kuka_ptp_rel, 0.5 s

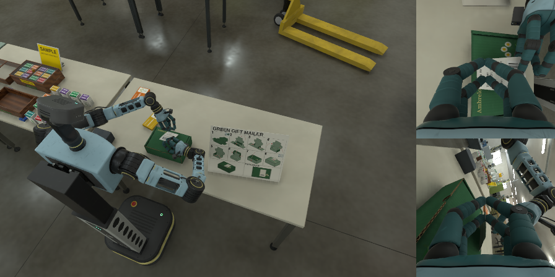R joints 4 66 -39 97 -18 61 79, 381 -181 942, 13 99 -5, 34 0 94, 0, tips 19 -6 131, 19 8 131, -19 6 131, -19 -7 131. L joints 58 -8 -58 58 71 -79 55, 478 -170 949, -15 -52 -84, -98 -1 18, 0, tips 18 5 131, 19 -8 131, -19 -6 131, -19 6 131. Torso joints 748. Base. Camera -276 -757 2190, 51 24 -83, 36 -93 -4

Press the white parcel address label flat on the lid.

R: PTP_REL {A1 0.12, A2 -0.37, A3 -0.13, A4 -0.52, A5 -0.18, A6 0.26, A7 -0.10}
L: PTP_REL {A1 -2.99, A2 -0.91, A3 -1.14, A4 -2.97, A5 -1.44, A6 3.42, A7 -2.73}
L: SET_thumb({thumb_x 0.0, thumb_y 1.0, thumb_z 0.2})
L: SET_middle({middle_x 0.0, middle_y -1.3, middle_z 0.2})
L: SET_ring({ring_x 0.0, ring_y 1.0, ring_z 0.6})
